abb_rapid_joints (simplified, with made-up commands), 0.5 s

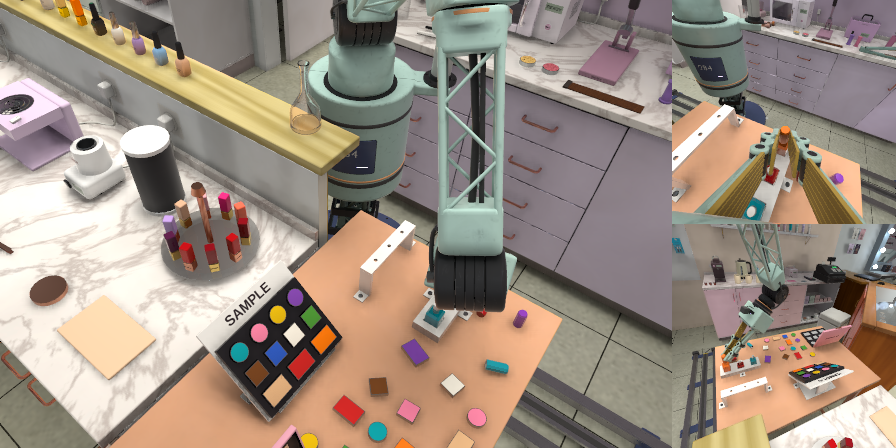R joints -16 49 98 21 75 -165, 580 277 105, -69 16 -70, 23 97 0, 18. Torso joints 149. Base. Camera 1231 106 854, -68 -9 -72, -15 99 1
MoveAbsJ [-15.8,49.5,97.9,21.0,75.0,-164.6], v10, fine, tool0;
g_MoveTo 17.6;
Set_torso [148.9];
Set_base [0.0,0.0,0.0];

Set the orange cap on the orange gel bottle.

MoveAbsJ [-16.0,49.3,98.4,20.8,74.2,-164.3], v10, fine, tool0;
g_MoveTo 14.7;
